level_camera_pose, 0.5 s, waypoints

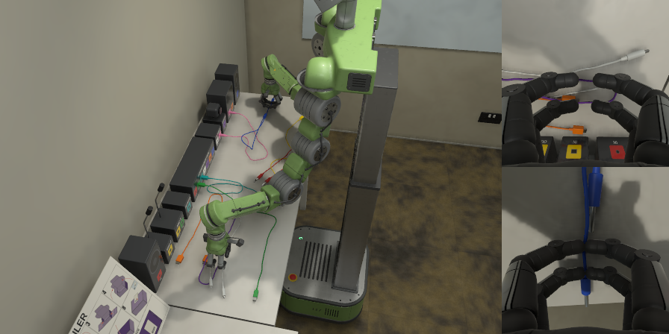R 47 1380 1873, 0 100 0, -96 0 29, 0, tips 19 -7 131, 18 7 131, -18 7 130, -18 -9 130. L -161 1324 896, 0 100 0, -23 0 -97, 14, tips 19 15 130, 18 -15 130, -18 -16 130, -18 15 130. Base. Camera 2249, -3 70 72, 100 4 0
R512845718500600500404500529000t500500500i500500500m500500500r500500500 L460831474500600500477500403014t500500500i500500500m500500500r500500500 B500500500

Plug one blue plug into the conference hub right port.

R512842718500600500404500529000t500509494i500486491m500488492r500512493 L460831474500600500477500403015i500499500r500501500
